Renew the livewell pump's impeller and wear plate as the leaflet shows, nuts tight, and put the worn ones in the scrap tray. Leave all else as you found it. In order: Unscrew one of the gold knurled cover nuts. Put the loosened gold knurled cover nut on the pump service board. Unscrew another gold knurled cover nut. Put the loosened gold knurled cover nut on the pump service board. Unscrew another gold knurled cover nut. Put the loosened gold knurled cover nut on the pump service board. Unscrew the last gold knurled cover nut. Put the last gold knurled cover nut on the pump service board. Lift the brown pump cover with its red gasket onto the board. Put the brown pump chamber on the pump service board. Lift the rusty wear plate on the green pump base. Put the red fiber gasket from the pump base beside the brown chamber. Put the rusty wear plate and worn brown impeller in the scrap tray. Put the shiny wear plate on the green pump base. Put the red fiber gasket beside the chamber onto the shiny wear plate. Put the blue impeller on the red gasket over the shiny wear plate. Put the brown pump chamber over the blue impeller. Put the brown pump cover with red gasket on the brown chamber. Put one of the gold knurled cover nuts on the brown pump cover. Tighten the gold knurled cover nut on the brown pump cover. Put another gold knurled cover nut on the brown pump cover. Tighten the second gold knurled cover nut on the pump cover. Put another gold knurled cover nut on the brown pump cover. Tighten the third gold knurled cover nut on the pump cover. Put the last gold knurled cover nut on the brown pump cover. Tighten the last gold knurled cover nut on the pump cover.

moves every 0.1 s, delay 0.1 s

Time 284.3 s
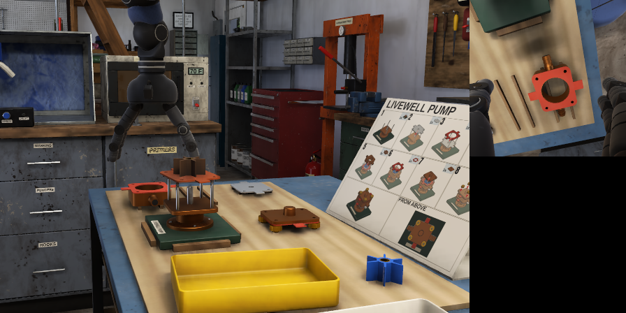C509 R455545549500600501401500511152t500408677i515591678m485590678e511423459

R518473461499524500500e508471458
R519477459499525500500e511479455
R520482458499525501500e516492454
R521488457499525501500e518499453
R522493456499524500500e518502453
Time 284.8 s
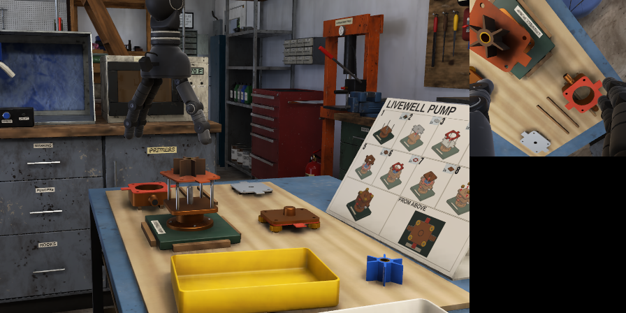C509 R467533527500600501416499555152t500408677i515591678m485590678e519414433

R521501457499523500500e511496455
R519507460499522500500e505491460
R513513470499521500500e507501471
R508517482499519500500e510512485
R503516493499512500500e508513496
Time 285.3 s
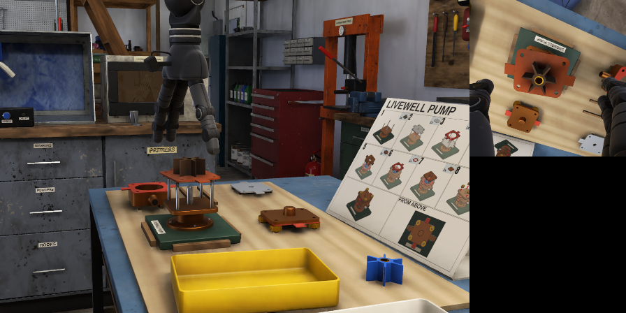C509 R477537507500600501446499584152t500408677i515591678m485590678e524414415

R500510498e504508500
R498504500
hold
R499499500500500500500
hold
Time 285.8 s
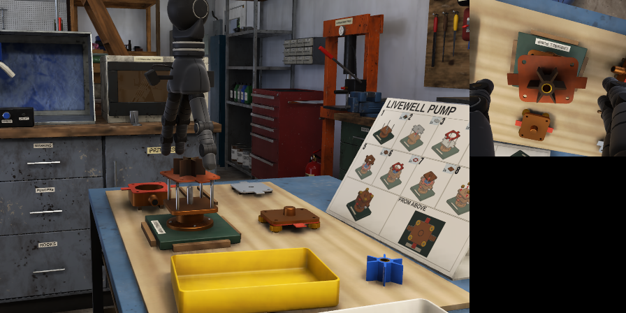C509 R478541506500600500453500588152t500408677i515591678m485590678e525416416

hold
hold
R498499501
R498499502
hold
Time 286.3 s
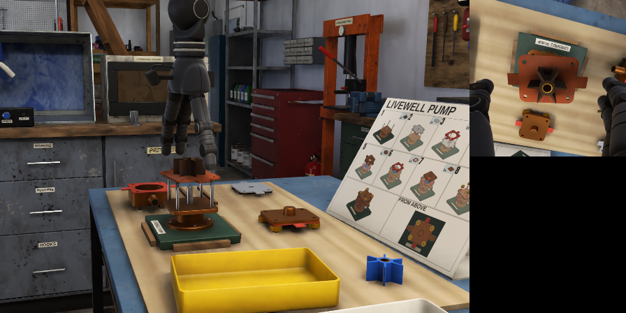C509 R478541506500600500453500588152t500408677i515591678m485590678e525416416

hold
hold
R497514499
R497527499
R498523500
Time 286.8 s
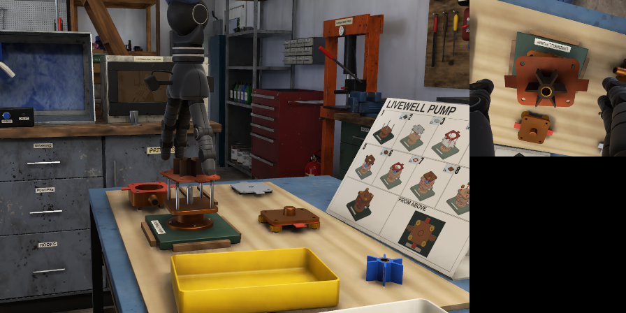C509 R478547506500600500453500588152t500408677i515591678m485590678e527420418

R499511501
R498504500
R498502500
R498501500
hold
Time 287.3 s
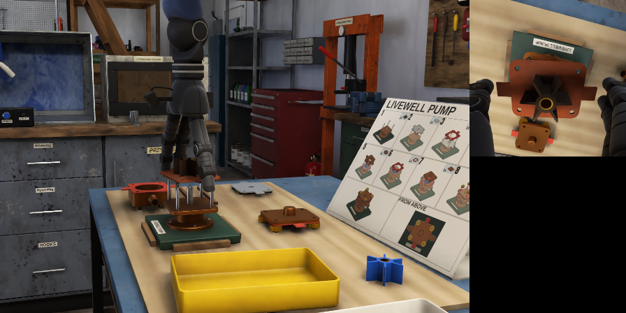C509 R478551506500600500453500588152t500408677i515591678m485590678e528423419

hold
hold
Rt500509500i500491500m500492500
Rt500512500i500488500m500488500
Rt500511499i500490499m500490499
Rt500499500i500502500m500502500
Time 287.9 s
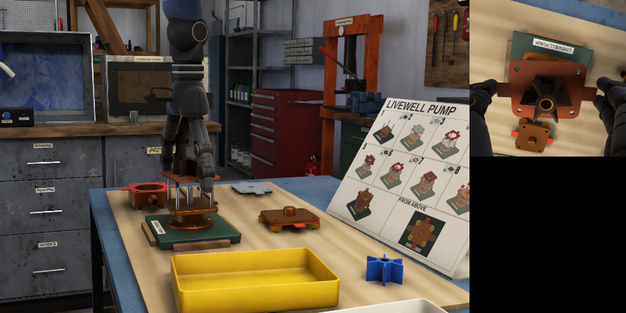C509 R478551506500600500453500588140t500418677i515580678m485580678e528423419

Rt500500502i500502501m500501501
Rt500505503i500498502m500497502
Rt500511502i500491502m500491502
Ri500492501
Rm500493501
Rm500493501
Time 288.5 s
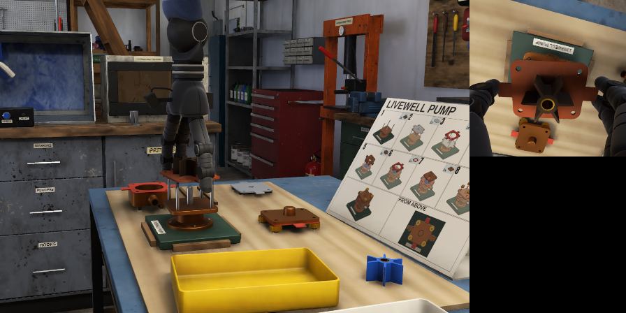C509 R478551506500600500453500588138t500419678i515579679m485580679e528423419

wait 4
R499497501
Re499497499
R499496500
R498496500500499500500
R498495501
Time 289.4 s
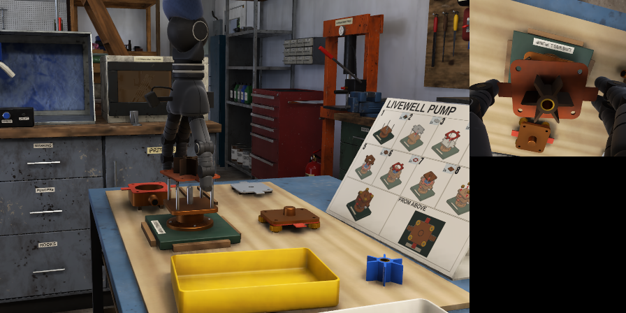C509 R478551506500600500452500588138t500419678i515579679m485580679e527422419

R499494501
R499492500
R498491500
R498493501
hold
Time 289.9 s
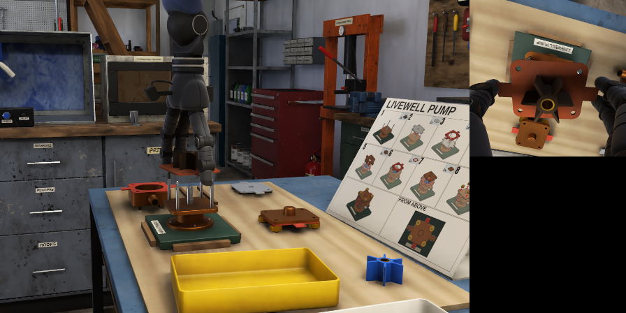C509 R478548506500600500452500588138t500419678i515579679m485580679e527420418

hold
hold
R499495500
R499491498500499500500
R503486488500492500500
R508482476500485500500
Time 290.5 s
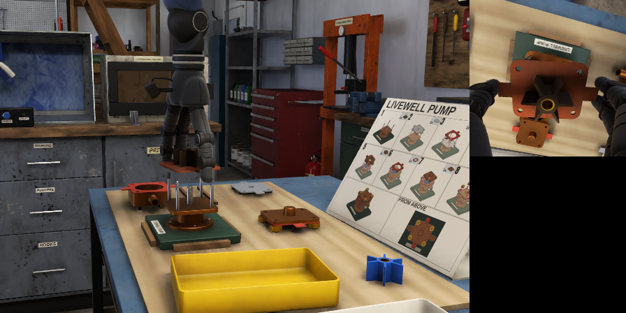C509 R478546505500600500450500587138t500419678i515579679m485580679e526418414

R513483463500481500500e501489454
R516488454500480500500e500492446
R518494450499479500500e501498442
R519497449499478499500e501503441
R519500450499478499500e500506442
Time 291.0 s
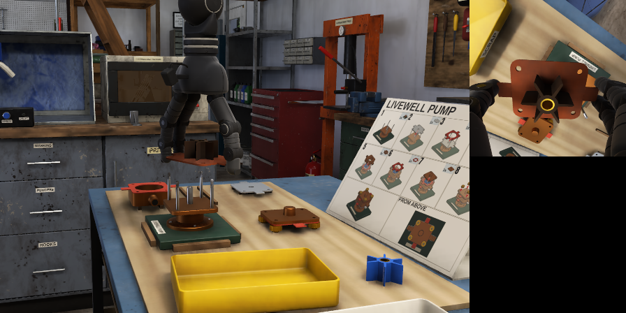C509 R487540482499600501422499562138t500419678i515579679m485580679e527415385

R518502450499478500500e498509441
R518505450499477500500e496513441
R519508451499477499500e495516442
R518512451499478499500e494520443
R517516453499479500500e493523446
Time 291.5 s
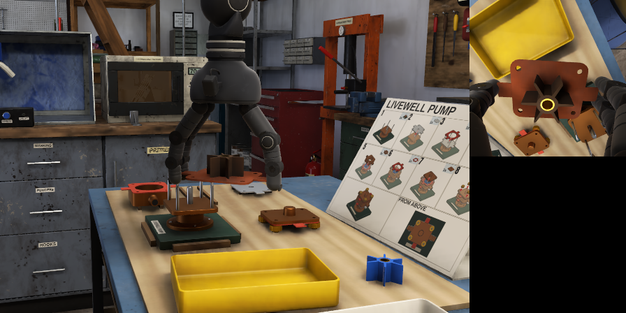C509 R499544455500600501403500523138t500419678i515579679m485580679e526422353

R516523457499479500500e493524453
R513529463499480499500
R509530475499480499500
R504527487499482499500
R501518496499489499500
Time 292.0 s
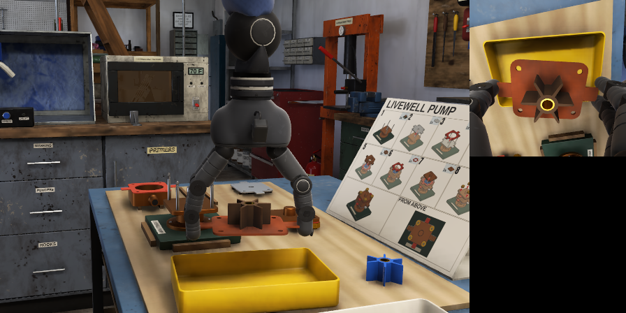C509 R507559436499600501401499484138t500419678i515579679m485580679e525435336

R499509499
R498502500
hold
hold
R499498501
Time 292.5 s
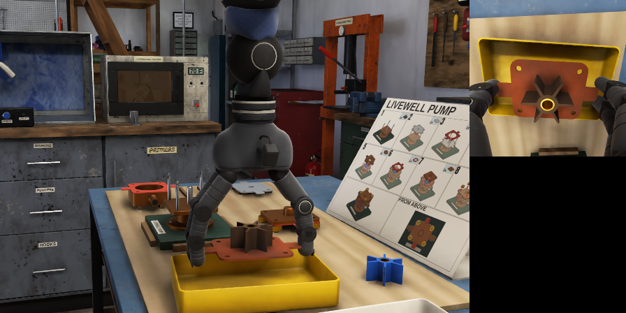C509 R507563435500600500402500478138t500419678i515579679m485580679e525437337

R499500501
R499508501e502505500
R499516501e504510502
R499520501e505514502
R499519500e504513500
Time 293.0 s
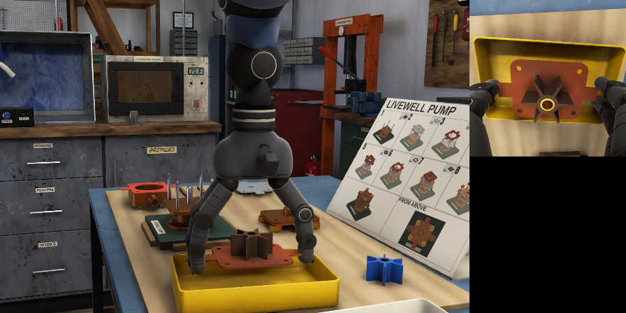C509 R507568435500600500402499478138t500419678i515579679m485580679e527440339

R499512500
R499506501
R498503501
R498502500
R499501500
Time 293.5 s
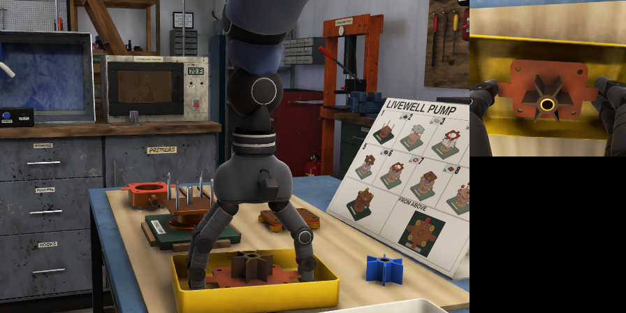C509 R507575435500600500402500478138t500419678i515579679m485580679e529443340

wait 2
R498499500t500507502i500496501m500495501
Rt500502500i500499500m500498500
Rt500499500i500501500m500501500
R499499501t500498500i500502500m500502500
R499498501t500497500i500504500m500503500
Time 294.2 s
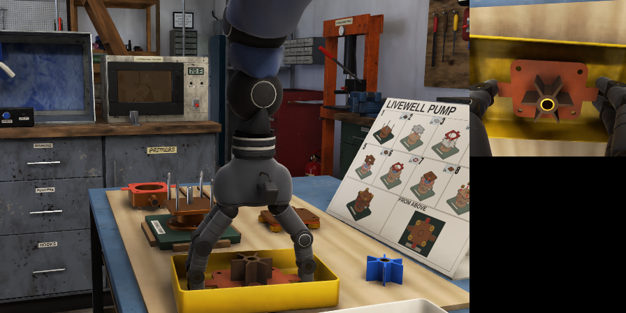C509 R508575435500600500402499478141t500418677i515581679m485582678e529443340

R499494501t500496500i500504500m500503500
R499484500i500502500
R498475500t500497500i500501500m500502500
R498472501i500501500e492485490
R498475501500501500500m500501500
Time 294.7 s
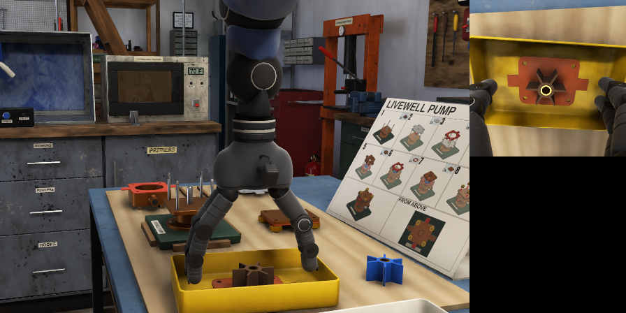C509 R507567435500600500402500478151t500412677i515585679m485586678e526439338

R499484501i500501500
hold
hold
hold
R499490514500504500500t500496500i500504500m500504500
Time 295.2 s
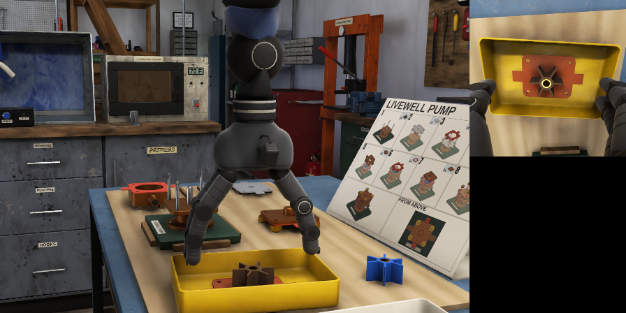C509 R508563435500600500402500479152t500412677i515586679m485586678e525436337

R499481528500509500500
R500476541500511500500m500503500e507480537
R501475547500511500500i500501500
R501476550500511500500
R500478550500511500500
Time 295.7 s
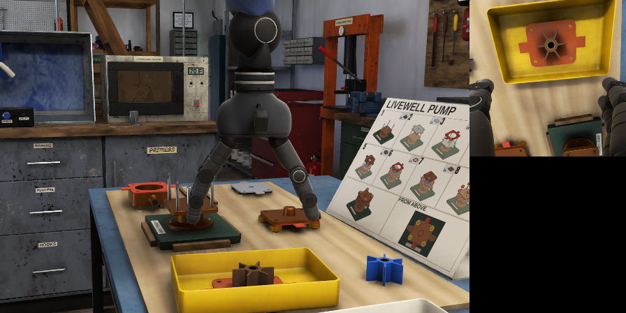C509 R508552457500600500400500498152t500408677i515591678m485591678e529426358

R500480551500511500500e504486546
R501482552501512500500e502487546
R501483553501512499500e502490545
R500485552501512499500e501494546
R500487553501512500500e500497546
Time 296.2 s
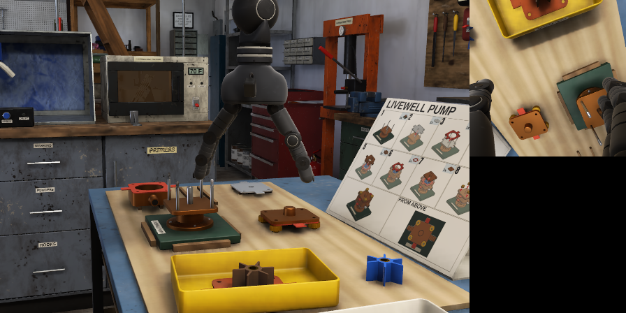C509 R508543485500600500402500521152t500408677i515591678m485590678e529419385

R501488554501512500500e499498546
R501490554501513500500e498500547
R501491554501513499500
R500493554500513499500
R500494554500512499500
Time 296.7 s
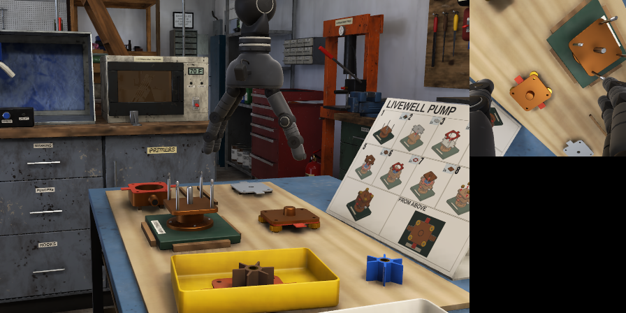C509 R508538515500600499410500544152t500408677i515591678m485590678e527418413

R501496554501512499500e492505548
R501497554501513500500e491506546
R500498555501513500500e485500549
R500500555501513499500e479496551
R501501555501513498500e480502550
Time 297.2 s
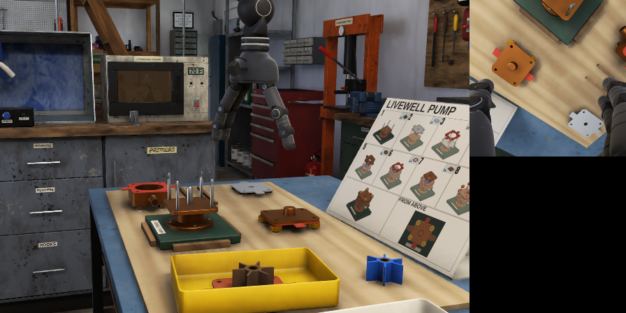C509 R509537545499600499424500565152t500408677i515591678m485590678e518418440

R501503554501512499500e484513548
R502506553501512499500e484518548
R501509553501512499500e482522549
R501512553501512499500e479524550
R501515552501512499500
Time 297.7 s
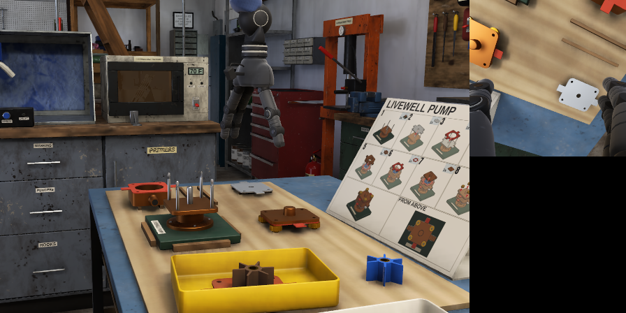C509 R509542574499600499441500581152t500408677i515591678m485590678e507427468

R501519550501511499500
R501524547501511498500
R501532542501511498500
R500538535501511498500
R500536522501510499500
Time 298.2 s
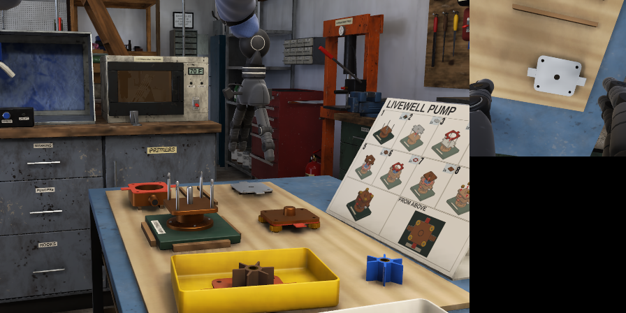C509 R509557599499600499460500592152t500408677i515591678m485590678e492446492

R501530509501510499500
R501520501t500500499e500517504
R500511499501502499500e500507501
R500504499e500504500
Re500506501
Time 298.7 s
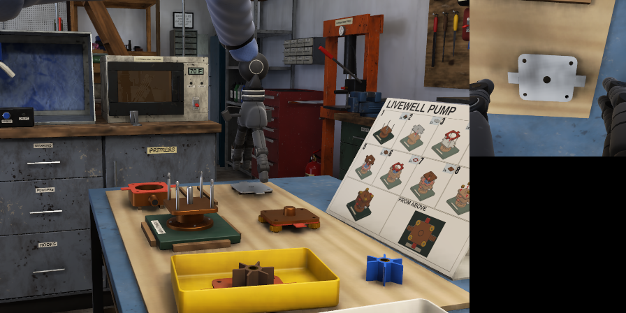C509 R509567602499600500469500595152t500408676i515591678m485590678e491453495

hold
hold
hold
hold
R499498498
R499498497
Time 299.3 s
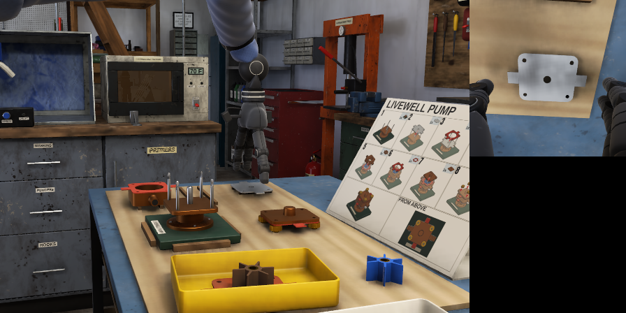C509 R510567601500600500469500595152t500408676i515591678m485590678e491453495

hold
hold
hold
R497515500
R495528501
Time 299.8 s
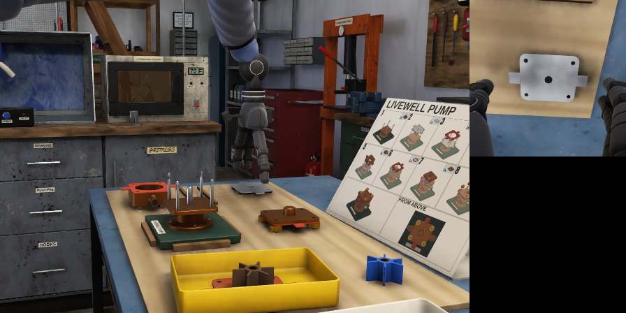C509 R509570601500600500469500595152t500408676i515591678m485590678e492455495

R496524501
R499511500
R500504499
R499501498
R499501498
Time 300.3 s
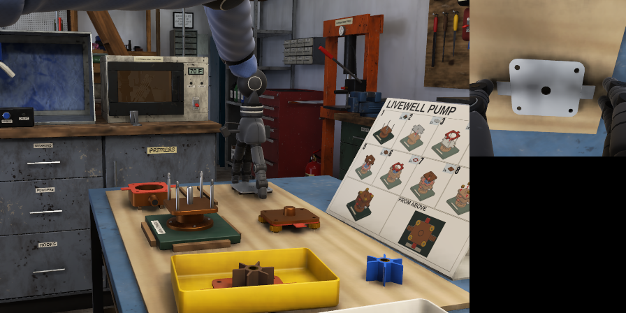C509 R509577601499600500469500595152t500408676i515591678m485591678e492460496

Ri500499500
hold
Rt500500501
Rt500505501i500494500m500495500
Rt500513500i500487500m500488500
Rt500512500i500487500m500487500
Rt500510500i500494500m500494500
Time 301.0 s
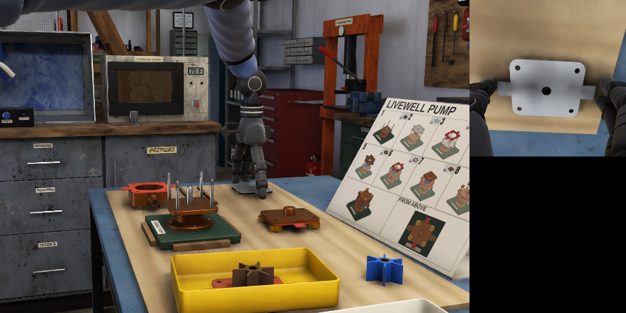C509 R509577601500600500469500595144t500416676i515582677m485582678e492460496

Rt500498501
Rt500501502i500496502m500497502
Rt500505502i500493502m500493502
Rt500509502i500492502m500492502
Ri500492502
Rt500509502i500491502m500491502
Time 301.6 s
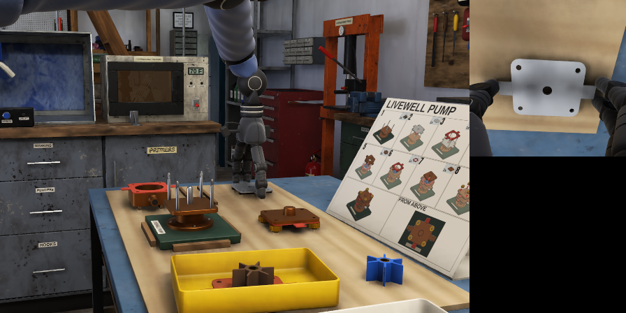C509 R509577601499600500469499595139t500418677i515579678m485579678e492460496

Rt500509502
Ri500491502
R499501499t500509502
R499500499
R499499499
R499498499
R499497499
R499495499
R499492499
R499490499
R499489499
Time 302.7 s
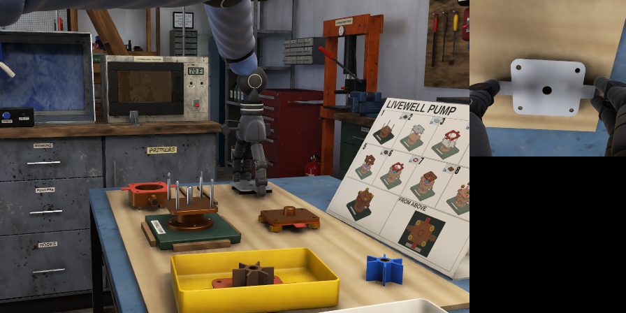C509 R509575601500600500469500595138t500418677i515578678m485579678e492458496

R499489499
R499491499
R499494499
hold
hold
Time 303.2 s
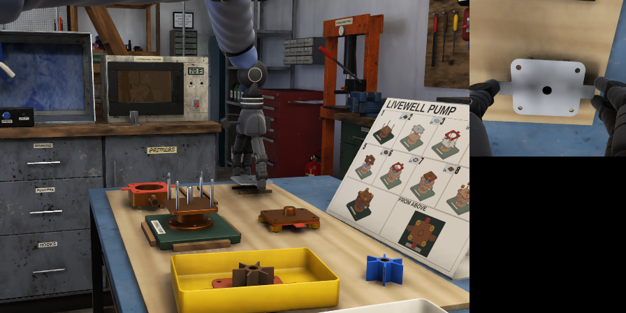C509 R509571601500600500469500595138t500418677i515578678m485579678e492456495

hold
R498495499
R498490498
R496481491
R494473482e512478483
R490470469e521472471
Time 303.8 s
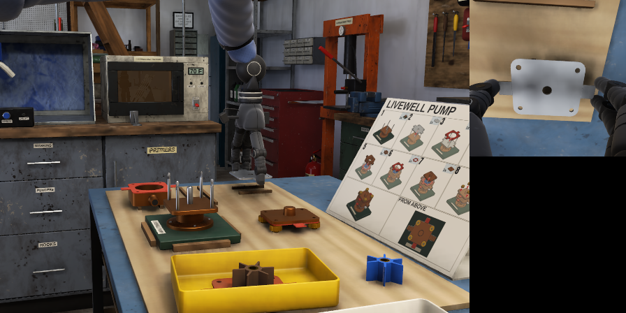C509 R507565598500600500469500595138t500418677i515578678m485579678e495450491

R485472459e528474461
R484476453e528475458
R483478452e521469460
R482481451e518470460
R481483451e518478461
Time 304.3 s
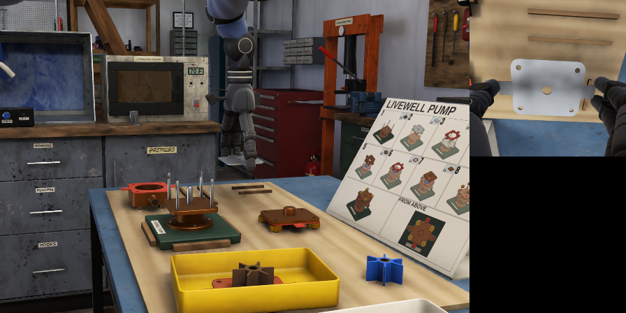C509 R500553573501600501469499595138t500418677i515578678m485579678e509433468

R482485450e519485460
R482486450e518488461
R482488450e516490462
R481488450e515491461
R481489450e513492462
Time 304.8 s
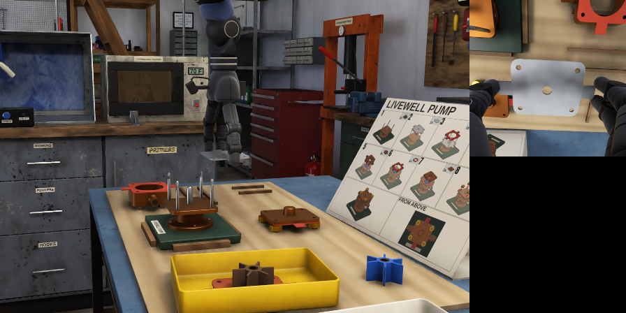C509 R491546546500600501469499595138t500418677i515578678m485579678e519425445

R481491450e512493462
R481492450e511494462
R481493450e510495463
R481495449e510497463
R482497451e509499464
